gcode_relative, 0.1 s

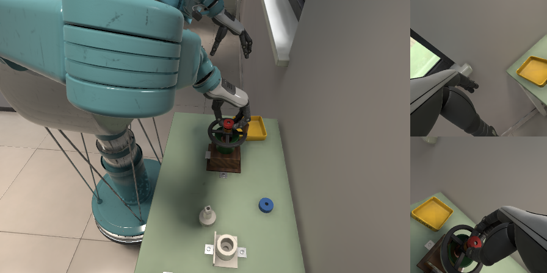R 424 -145 958, 0 0 -100, 100 0 0, 19, tips 16 29 124, 24 63 125, 6 63 125. L 422 164 985, 0 0 -100, -100 0 0, 96, tips 15 12 123, 21 -106 124, 4 -106 125. Base. Camera 386 -591 1387, -3 67 -74, 100 8 2

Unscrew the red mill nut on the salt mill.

T1 G91 G1 X-0.2 Y0.2 Z-0.9 A0.4 B-0.1 C10.3 S4.2
